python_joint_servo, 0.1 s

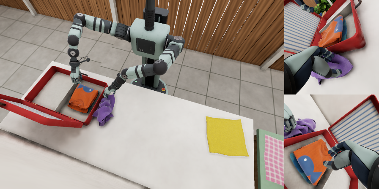R joints 148 69 39 105 54 -5 -66, 505 -370 193, 1 1 -100, 98 19 1, 26, tips 13 20 105, 18 59 105, 4 59 105, -11 59 102. L joints 104 -4 66 85 35 9 -52, 482 -167 72, 3 -4 -100, -60 80 -5, 44, tips 12 -11 104, 18 -67 105, 3 -67 106, -11 -68 102. Torso joints 689. Base. Camera 933 255 1082, -46 -16 -87, -33 94 0
right.servo_j([2.579, 1.211, 0.687, 1.837, 0.948, -0.091, -1.149])
right.gripper.move(0.026)
right.move_thumb(0.013, 0.020, 0.105)
right.move_index(0.018, 0.059, 0.105)
right.move_middle(0.004, 0.059, 0.105)
right.move_ring(-0.011, 0.059, 0.102)
left.servo_j([1.811, -0.069, 1.151, 1.486, 0.605, 0.156, -0.905])
left.gripper.move(0.044)
left.move_thumb(0.012, -0.011, 0.104)
left.move_index(0.018, -0.067, 0.105)
left.move_middle(0.003, -0.067, 0.106)
left.move_ring(-0.011, -0.068, 0.102)
torso.move(0.689)
base.move(0.000, 0.000, 0.000)

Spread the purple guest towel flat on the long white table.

right.move_index(0.018, 0.058, 0.106)
right.move_middle(0.004, 0.058, 0.105)
left.servo_j([1.784, -0.063, 1.112, 1.439, 0.495, 0.065, -1.065])
left.gripper.move(0.043)
left.move_middle(0.003, -0.068, 0.106)
left.move_ring(-0.011, -0.067, 0.102)
